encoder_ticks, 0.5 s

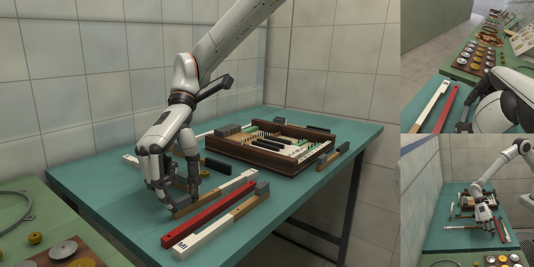R joints 1 39 94 28 73 -113, 590 152 43, -32 13 -94, 37 93 0, 21, tips 21 37 177, 21 96 179, 9 61 106, -14 57 93, -30 56 84. Torso joints 486. Base. Camera 341 605 350, 39 -86 -31, -91 -41 -1
2062,2490,3112,2367,2881,767,21,21,37,177,21,96,179,9,61,106,-14,57,93,-30,56,84,486,0,0,2048

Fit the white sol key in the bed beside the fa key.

2062,2489,3112,2368,2880,767,4,22,46,175,22,86,176,9,61,99,-14,57,88,-30,56,79,486,0,0,2048
